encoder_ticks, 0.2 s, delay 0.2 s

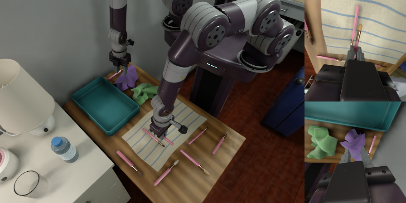R joints 26 9 67 93 -37 8 -10, 308 -333 117, 2 -11 -99, 33 -94 11, 34. L joints -21 50 25 89 -1 16 -68, 424 52 69, -1 1 -100, -100 -1 1, 10. Torso joints 815. Base. Camera 706 275 790, -43 -42 -80, -68 73 -2
2348,2148,2813,3111,1631,2144,1938,34,1812,2621,2335,3061,2038,2229,1278,10,815,0,0,2048

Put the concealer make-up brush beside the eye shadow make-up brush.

2494,2214,2836,2995,1616,2161,1971,34,1775,2668,2328,3016,2058,2230,1290,7,815,0,0,2048
